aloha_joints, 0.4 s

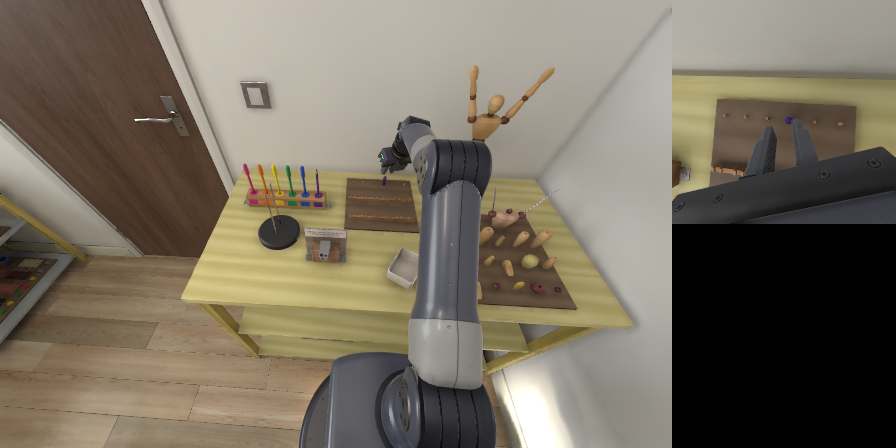R joints 1 60 44 13 54 -26, 767 23 90, 39 17 -91, 34 -94 -3, 22. Torso joints 441. Base. Head 4 50. Camera 19 159 662, 64 4 -77, 7 -100 0
[0.024, 1.051, 0.762, 0.222, 0.941, -0.458, 0.20, 0.441, 0.000, 0.000, 0.000, 0.070, 0.871]

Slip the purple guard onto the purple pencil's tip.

[0.019, 1.082, 0.757, 0.197, 0.902, -0.469, 0.20, 0.441, 0.000, 0.000, 0.000, 0.070, 0.868]
